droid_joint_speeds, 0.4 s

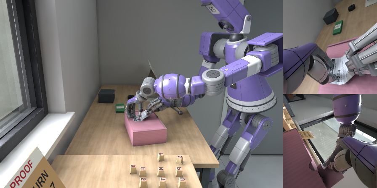R joints 23 16 -30 102 -76 -7 62, 539 -33 114, 88 8 -46, 34 56 75, 0, tips 9 47 122, 17 50 124, 3 55 125, -12 47 120. L joints 90 8 -75 47 88 -52 -39, 617 -46 95, 2 0 -100, -38 92 0, 22, tips 16 -28 125, 21 -65 125, 4 -65 125, -12 -66 121. Torso joints 470. Base. Camera 945 968 569, -32 -90 -31, -95 33 2

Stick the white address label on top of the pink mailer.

[0.05, 0.04, -0.07, 0.01, 0.09, -0.07, -0.05, 1.00, -0.038, -0.048, 0.023, -0.004, 0.032, 0.016, -0.003, 0.027, 0.015, 0.000, 0.000, 0.000, 0.00, 0.00, 0.00, 0.00, 0.00, 0.00, 0.00, 0.77, -0.002, 0.001, -0.001, 0.000, 0.000, 0.000, 0.000, 0.000, 0.000, 0.000, 0.000, 0.000, 0.000, 0.000, 0.000, 0.000]
